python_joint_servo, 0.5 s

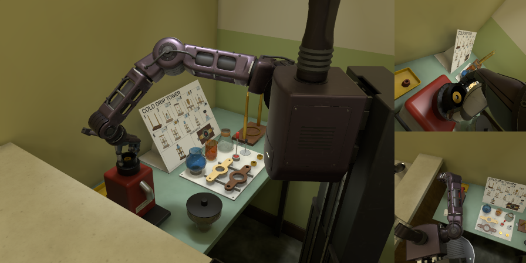R joints 103 13 -147 71 109 -81 156, 530 -213 252, 0 0 -100, -37 -93 0, 53, tips 12 5 104, 19 71 105, 5 71 105, -8 36 47, -18 35 43. Torso joints 775. Base. Camera 245 653 860, 6 -86 -50, -100 -6 0
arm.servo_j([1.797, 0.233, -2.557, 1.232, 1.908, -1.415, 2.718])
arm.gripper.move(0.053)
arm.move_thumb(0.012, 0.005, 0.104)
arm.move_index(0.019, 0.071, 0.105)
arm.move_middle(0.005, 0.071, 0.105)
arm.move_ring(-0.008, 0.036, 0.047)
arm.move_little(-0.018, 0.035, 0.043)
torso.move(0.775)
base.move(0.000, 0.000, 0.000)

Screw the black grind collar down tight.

arm.servo_j([1.893, 0.303, -2.587, 1.550, 1.550, -1.216, 2.559])
arm.gripper.move(0.064)
arm.move_thumb(0.012, 0.000, 0.104)
arm.move_index(0.019, 0.078, 0.105)
arm.move_middle(0.005, 0.079, 0.105)
arm.move_ring(-0.008, 0.034, 0.051)
arm.move_little(-0.018, 0.033, 0.047)
